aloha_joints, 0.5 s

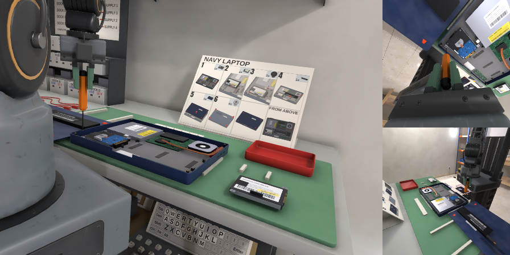R joints -45 13 120 0 47 161, 327 268 164, 0 0 -100, 90 -44 0, 18. Torso joints 540. Base. Camera -6 -317 257, 78 57 -27, 62 -78 12
[-0.786, 0.222, 2.086, 0.003, 0.829, 2.811, 0.19, 0.540, 0.000, 0.000, 0.000]

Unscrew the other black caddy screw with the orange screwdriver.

[-0.787, 0.232, 2.090, 0.007, 0.818, 2.919, 0.10, 0.540, 0.000, 0.000, 0.000]
